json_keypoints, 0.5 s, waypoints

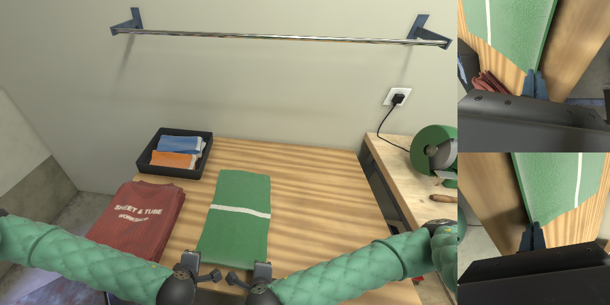R 395 -98 810, 64 -10 -77, 76 -11 64, 3. L 424 105 810, 64 -9 -77, -76 11 -64, 3. Base. Head 0 41. Camera 145 1 1533, 75 0 -66, 0 -100 0
{"right": {"points": [318.5, -86.0, 901.6, 386.2, -96.3, 802.4, 403.5, -98.9, 817.1]}, "left": {"points": [347.8, 115.5, 902.2, 415.7, 106.2, 803.0, 432.9, 103.8, 817.7]}, "base": [0.0, 0.0, 0.000], "head": [0.002, 0.716]}

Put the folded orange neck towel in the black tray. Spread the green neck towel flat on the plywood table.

{"right": {"points": [318.3, -85.8, 895.4, 382.0, -95.7, 792.8, 407.6, -99.5, 814.7]}, "left": {"points": [350.9, 115.5, 897.1, 413.4, 106.8, 793.6, 439.2, 103.1, 815.1]}, "base": [0.1, 0.1, 0.001], "head": [0.005, 0.717]}
